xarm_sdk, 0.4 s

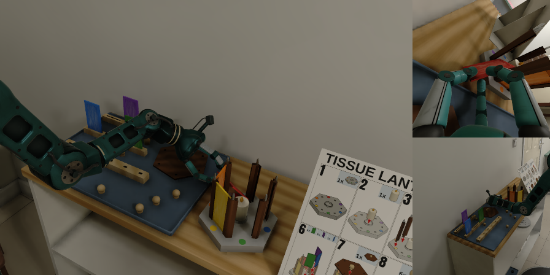R 385 -436 51, -45 -78 -43, -89 39 22, 21, tips 0 -18 153, 17 10 153, -16 9 152. Base. Camera -337 -365 668, 82 -3 -57, 2 -100 8
arm.set_servo_cartesian([385.2, -435.8, 51.0, 152.5, -61.0, -88.9])
arm.set_gripper_position(119)
arm.move_thumb(0.0, -17.8, 152.6)
arm.move_index(16.6, 9.6, 152.5)
arm.move_middle(-16.4, 9.5, 152.3)
base.move(0.0, 0.0, 0.0)

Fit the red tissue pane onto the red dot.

arm.set_servo_cartesian([383.0, -440.4, 48.9, 152.7, -61.1, -89.0])
arm.set_gripper_position(41)
arm.move_thumb(0.0, -10.0, 152.6)
arm.move_index(9.9, 5.3, 152.6)
arm.move_middle(-10.4, 6.3, 152.3)
